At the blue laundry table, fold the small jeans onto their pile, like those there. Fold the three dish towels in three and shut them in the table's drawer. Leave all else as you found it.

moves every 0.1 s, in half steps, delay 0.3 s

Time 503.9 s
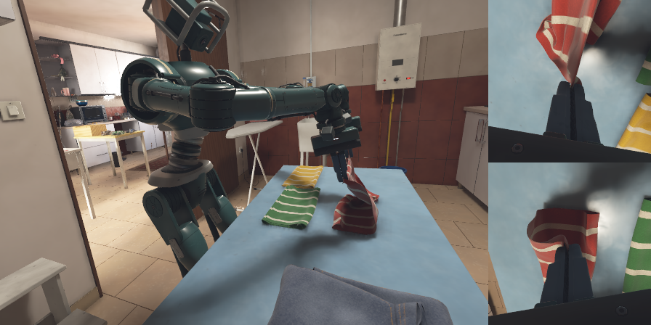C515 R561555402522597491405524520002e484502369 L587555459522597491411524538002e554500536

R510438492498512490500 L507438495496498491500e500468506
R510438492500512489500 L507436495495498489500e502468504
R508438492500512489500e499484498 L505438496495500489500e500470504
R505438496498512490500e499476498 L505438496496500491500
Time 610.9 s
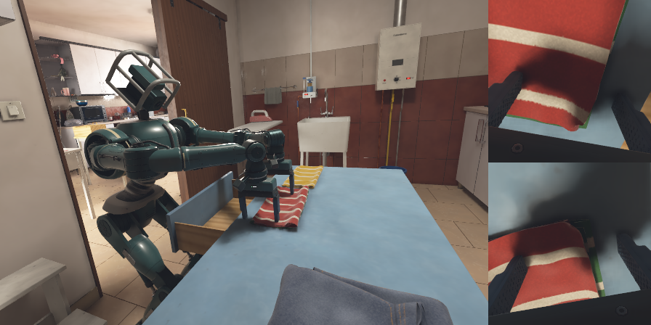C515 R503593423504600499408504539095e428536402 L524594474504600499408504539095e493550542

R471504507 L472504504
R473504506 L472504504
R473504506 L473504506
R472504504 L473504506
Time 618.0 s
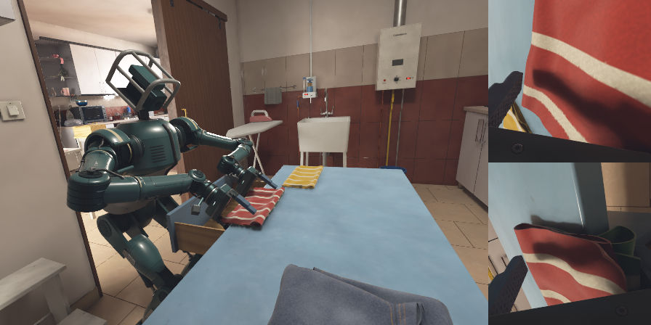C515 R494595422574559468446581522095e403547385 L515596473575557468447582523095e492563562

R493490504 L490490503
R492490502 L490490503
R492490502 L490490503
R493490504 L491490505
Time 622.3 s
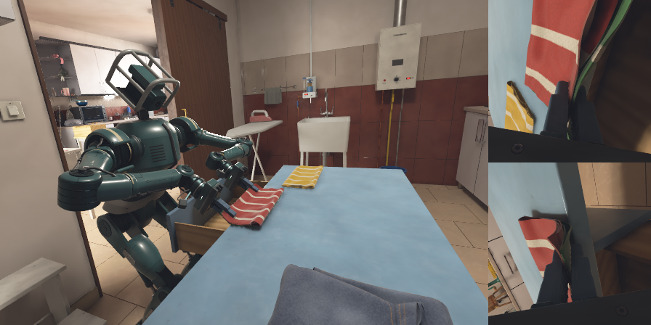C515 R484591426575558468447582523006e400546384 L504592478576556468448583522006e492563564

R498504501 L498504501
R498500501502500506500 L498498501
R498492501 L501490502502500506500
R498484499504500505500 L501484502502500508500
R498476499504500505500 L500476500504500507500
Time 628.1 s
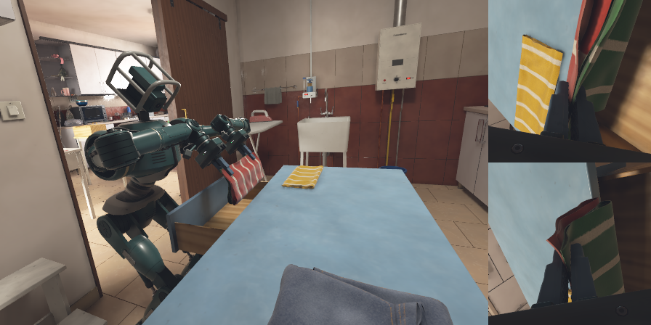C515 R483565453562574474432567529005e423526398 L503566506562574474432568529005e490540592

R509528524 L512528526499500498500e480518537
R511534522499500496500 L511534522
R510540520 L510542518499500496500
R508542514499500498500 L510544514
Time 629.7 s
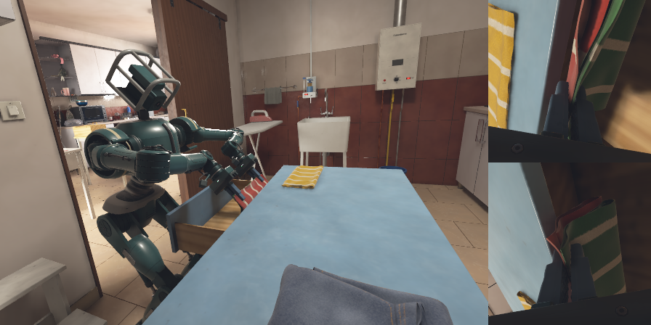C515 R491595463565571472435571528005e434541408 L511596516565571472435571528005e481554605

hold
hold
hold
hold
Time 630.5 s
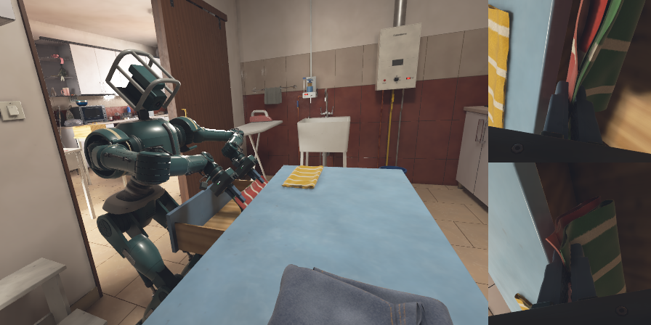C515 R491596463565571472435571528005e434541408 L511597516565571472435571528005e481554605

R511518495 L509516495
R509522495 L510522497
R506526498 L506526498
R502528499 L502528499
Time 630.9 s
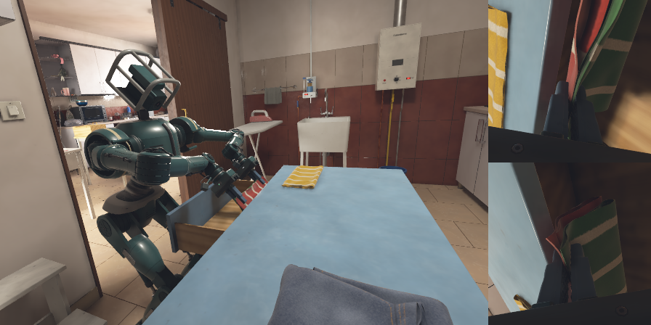C515 R492598463565571472435571528005e434542408 L513599515565570472436571528005e481555604

R500528500 L500528500
R494528502501498502500 L496528501501500502500e501504498
R488526503501500504500 L490526503
R485522505502500506500 L485522506501500504500
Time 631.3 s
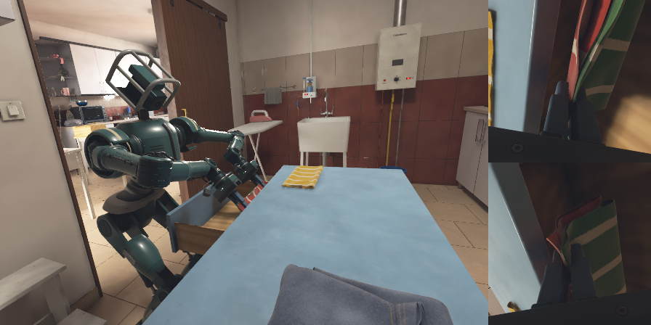C515 R493604462565571472435571528005e434546409 L514604515565570472435571528005e481558604

R481522508502500506500 L480522510504500505500
R478524509502500506500 L478524511504500505500
R478522509502500506500 L479524508502500506500
R479522508502500508500 L481522508502500508500
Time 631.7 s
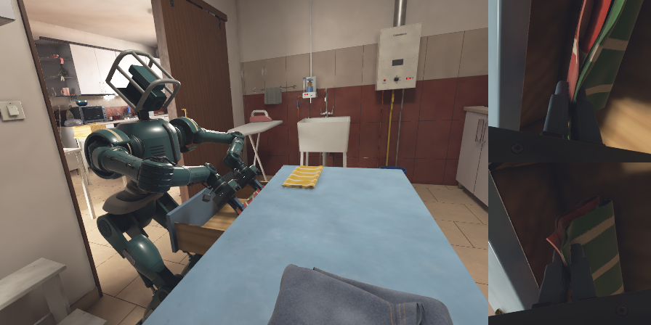C515 R491609463563573473433569528005e434549409 L511610516564572473434569529005e480559604

R481524508503500510500 L479522508505498509500
R481522508504500507500 L480522510505498509500
R479522508504500507500 L479522508504500507500
R479522508502500508500 L480522510502500508500
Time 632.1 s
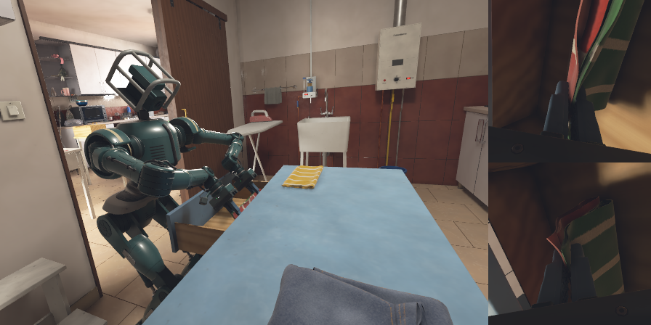C515 R486614465560576474430565530005e434552410 L507615517560576474431566530005e480561604

R479522508502500508500e502508506 L480524510502500508500
R479522508502500508500e501506504 L479524508504500507500
R479522508502500508500e501508504 L481522508504500507500
R479522508504500507500 L481522508502500508500
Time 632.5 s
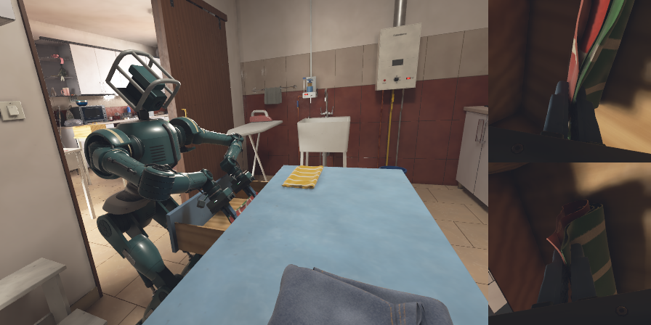C515 R482619467555580476426560531005e434554410 L502620519556580477427561531005e479562605

R479522508504500507500 L480522510502500508500
R479520508502500508500 L478520511504500507500
R479518508502500508500 L478520509504500505500
R481516508502500506500 L479518508502500506500
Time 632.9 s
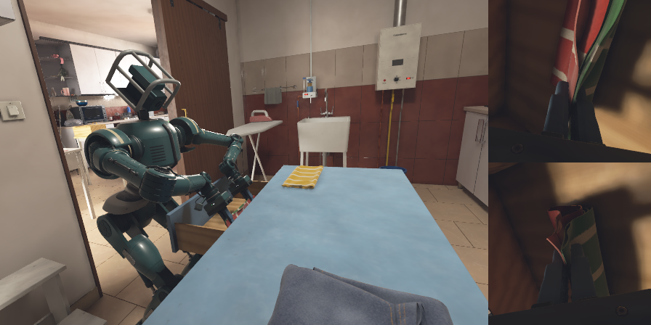C515 R478624469551583478423556533005e434557411 L498625521552583478424556533005e478563605

R481514508502500506500 L483514507502500506500
R485512506 L487510506
R490508503 L491508505501500502500
R496504501501500502500
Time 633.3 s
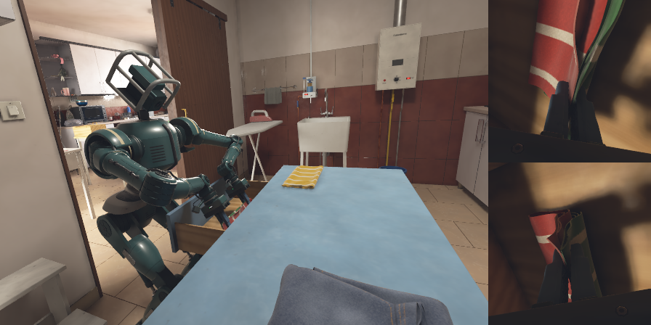C515 R473628471547586480421551533005e434559412 L494629523548585480421552534005e477564606

hold
L500500500
hold
hold
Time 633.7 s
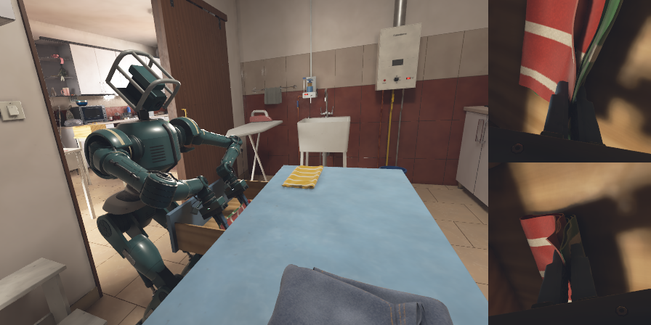C515 R472629471546587480420550534005e434560412 L492630524547586480421551534005e477565606

hold
R498500501
R498502501499500498500 L498502501
R496504501 L496504501
R494506502499500498500 L496506501499500498500
R494506502499500496500 L495506504499500496500
R494506502499500496500 L495508504
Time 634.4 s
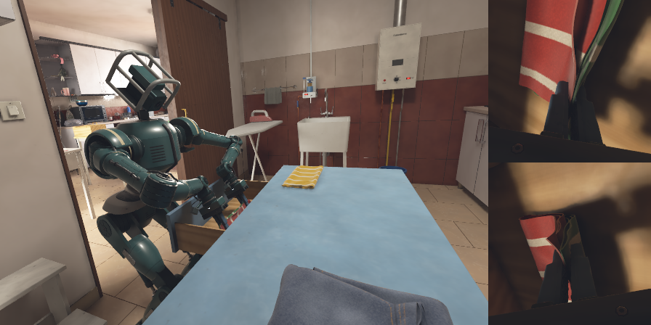C515 R472630471547586480421551533005e434560412 L492630524547586480421551534005e477565606

R496506501499500496500 L497508503499500498500
R496506501 L496506501499500498500
R496504501499502498500 L496504501499500498500
R496504501 L498504501
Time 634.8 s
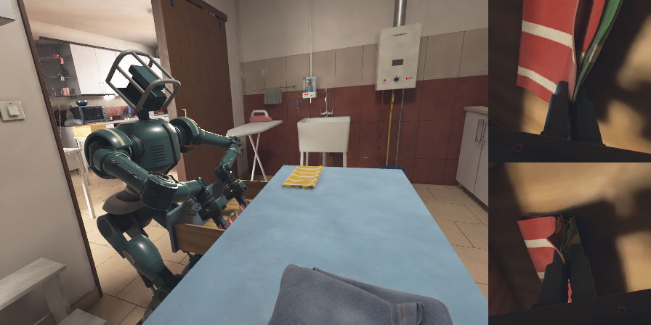C515 R470631472549585479422553533005e434562413 L491632524549585479422553533005e476566607

hold
hold
hold
R500500500500500500517 L501500502500500500517
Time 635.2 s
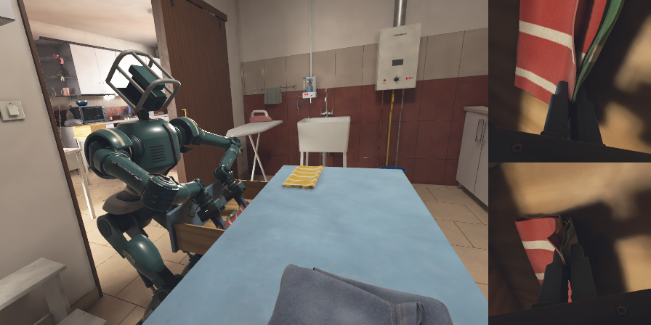C515 R470632472550584479423554533005e434563413 L490633524550584479423554533005e475567607

hold
hold
hold
hold
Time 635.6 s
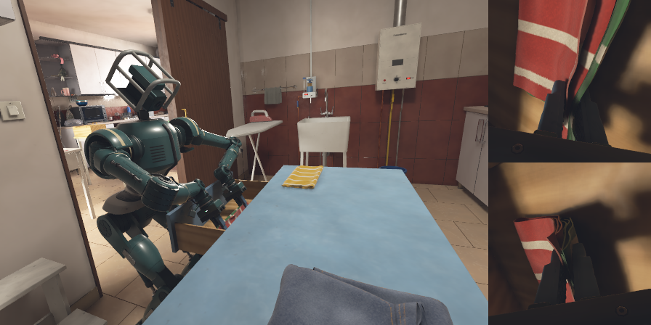C515 R470632472550584479423554533018e434563413 L490633525550584479423554533021e475567607

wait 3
R498498501501500502500 L496500501501500502500
R496498501501498504500 L494498502501500504500
R493498504502498506500 L490498503502500506500
R489498505504500507500 L488498503504500507500
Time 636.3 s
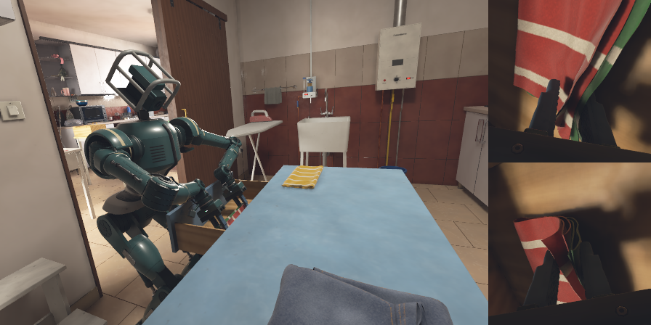C515 R470632472550584479423554533022e434563413 L490633525550584479423554533022e475567607

R487496506505500509500 L487498504505500509500
R487498506506500513500 L487498504505500511500
R487498506506500513500 L487498506506500513500
R488500503504500513500 L489498505505500515500e508486498
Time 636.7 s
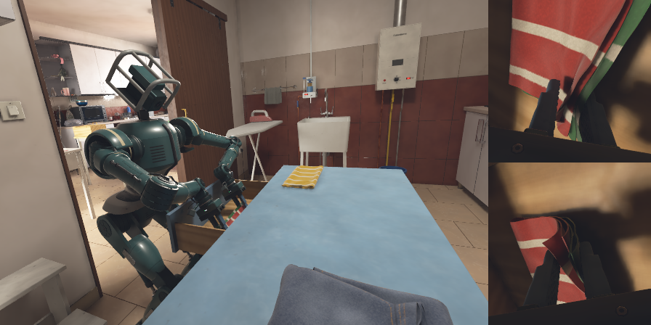C515 R468631473546587481420550534022e433562412 L488632525546587481420550534022e476566607

R488498503504500513500 L489498505505500515500
R489498505506500513500 L487500506506500513500
R487498506506500513500 L487498506506500513500
R487496506506500513500 L489496505506500513500
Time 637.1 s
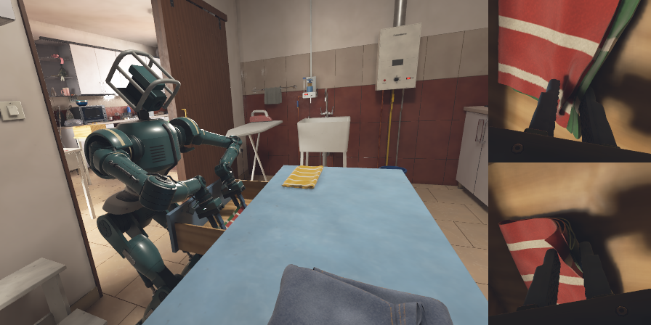C515 R465631474537592484416540536022e433561411 L485632526537592484416540536022e477564607

R489496505506500513500 L491496505505498511500
R490498503503500512500 L490496503505500511500
R494498502502500508500 L492498502503500510500
R496498501502500506500 L494498502502500506500
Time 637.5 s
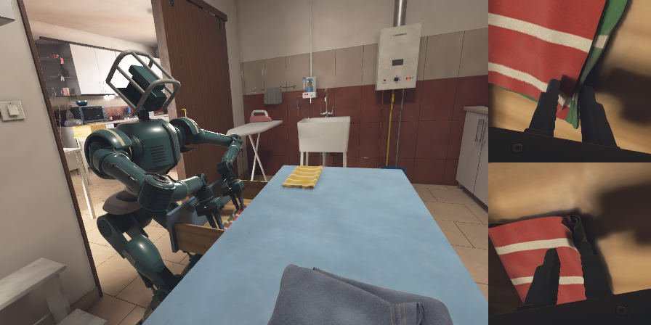C515 R462630475528595489412530537022e432561410 L483631528528595488412530538022e478563606

hold
hold
hold
R502486499501500502500 L502486499501500502500
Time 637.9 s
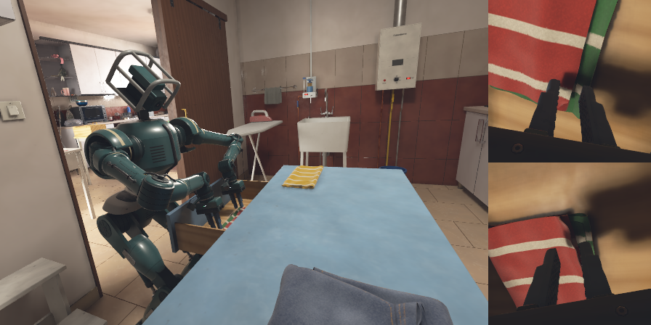C515 R461630476522597491411524538022e432561410 L481631528522597491411524538022e478562606

R504470499 L504470499
R504464499501500502500 L506464498501500502500
R503466497501500504500 L506466498501498504500
R506464498503500503500 L506464498
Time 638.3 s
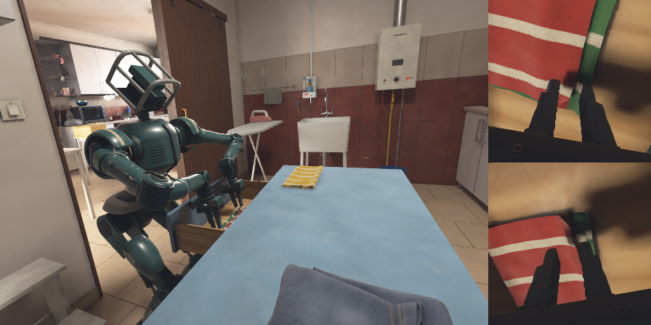C515 R461627476522597491411524538022e432559409 L482628528521597491411523539022e479561606

R504468499 L506466498501500502500
R502480499501500502500 L504480499
hold
L500500500
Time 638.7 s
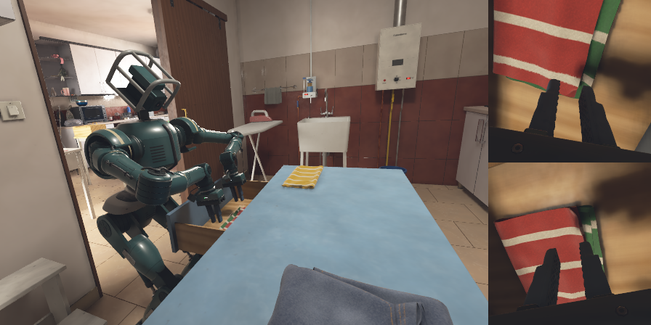C515 R462619475520598492410521538022e432555408 L483620528520598491410521538022e480558606

R500500500
R500498500500500500540 L500498500501500502540
R504488499500500500540 L504488499501500502540
R510476497500500500540 L511474495500500500540
R517460493501500502540e504468499 L518460490501500502540
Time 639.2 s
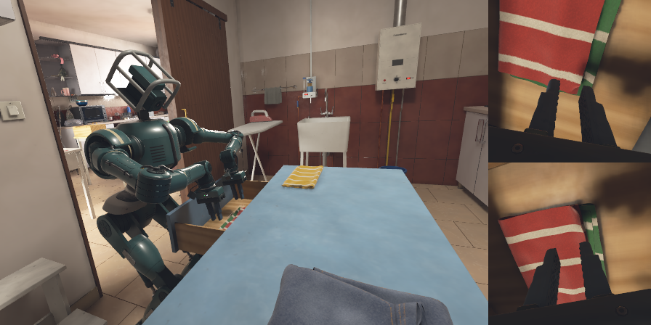C515 R462618475519598492410521538022e432554408 L483619528519598492410521538022e480557606

R524448489501500502540 L525446486501500502540
R531440487501500502540 L531436485502500501540
R537434485501500504534 L537430483503500503532
R543432483501500504500 L542430479501500504500e520464477
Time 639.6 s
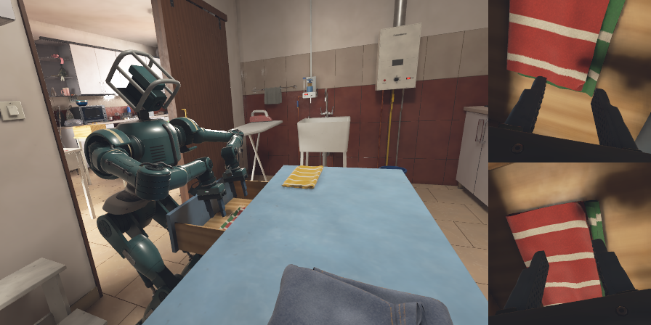C515 R465612474518598492410520538056e433548407 L486612526518598492410520538058e482554604

R547436482501500504500 L546432478501500504500e521468471
R552434478501502504500 L550430477502500506500e520474469
R554432478502500506500 L553432476502500506500e521472465
R558434477502500506500 L557434475503500503500
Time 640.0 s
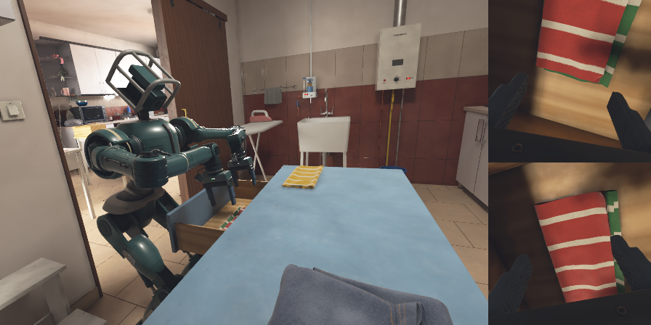C515 R473597471516599493409517538092e433541406 L494598522516599493409517539094e486547599

R562442476501500504500 L561442474503500503500
R565460474501500504500 L565460472502500506500
R567480472502500506500 L565478472502500506500
R571492471 L568490469
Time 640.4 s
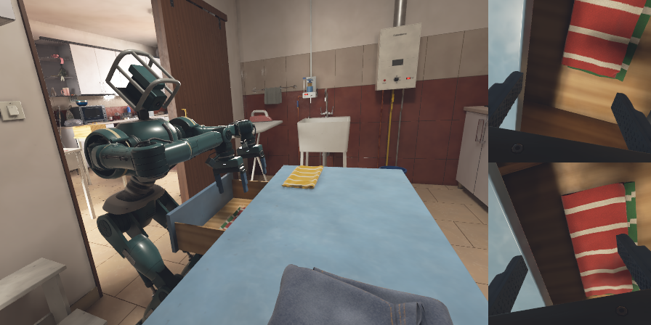C515 R485583465512599495409513539095e435534409 L506583517512599495409513539094e490541590

R573498470501500502500 L572496468502500501500
R574502470501500502500 L574502470502500501500
R576504469502500501500 L576504469501500502500
R573504470502500501500 L573504470501498502500
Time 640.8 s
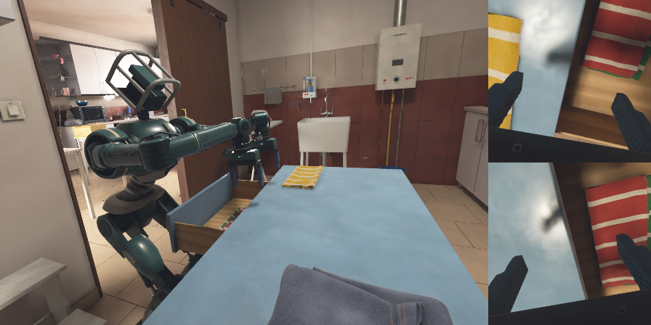C515 R500579459508600496408509539095e439533415 L521578510508600496408508539094e494540579

R565504474501500502500 L565502474
R551504481 L551502481502500499500
R535504485 L536502487
R519502492 L519502492
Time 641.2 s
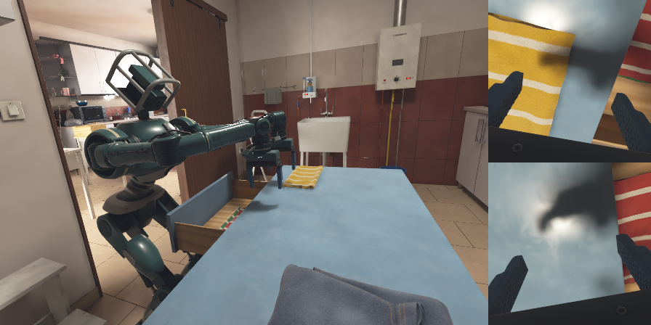C515 R516579452505600498408505539095e445533427 L536579503504600498408505539094e496539565

hold
R500500500
hold
hold
